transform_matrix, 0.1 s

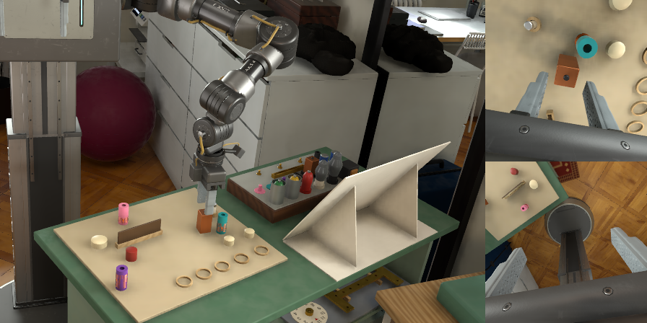R 383 -53 509, 0 0 -100, 0 -100 0, 110. L 446 343 87, 0 1 -100, 100 5 0, 46. Base. Camera 1734 -133 925, -82 36 -46, 34 93 12
right matrix: 1.000 0.000 0.000 0.383 0.000 -1.000 0.000 -0.053 0.000 0.000 -1.000 0.509; gripper: 0.110
left matrix: -0.049 0.999 -0.002 0.446 0.999 0.049 0.006 0.343 0.006 -0.002 -1.000 0.087; gripper: 0.046
base: 0.000 0.000 0.000

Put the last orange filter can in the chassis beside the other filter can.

left matrix: -0.083 0.997 -0.002 0.445 0.997 0.083 0.006 0.345 0.006 -0.002 -1.000 0.069
